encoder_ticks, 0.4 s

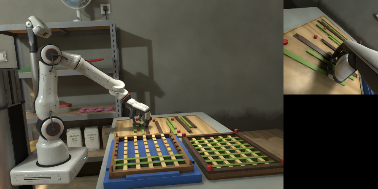R joints -38 -1 125 -51 33 56, 504 280 775, 1 0 -100, 99 11 1, 0, tips 24 51 154, 26 81 156, 9 61 94, -14 58 84, -30 58 76. Torso joints 291. Base. Camera 593 -1077 1171, -6 99 -14, 100 5 -6
1615,2039,3475,1473,2426,2683,0,24,51,154,26,81,156,9,61,94,-14,58,84,-30,58,76,291,0,0,2048

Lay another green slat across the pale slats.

1615,2005,3445,1501,2507,2624,0,25,58,152,27,75,154,9,63,90,-15,59,80,-30,59,73,291,0,0,2048
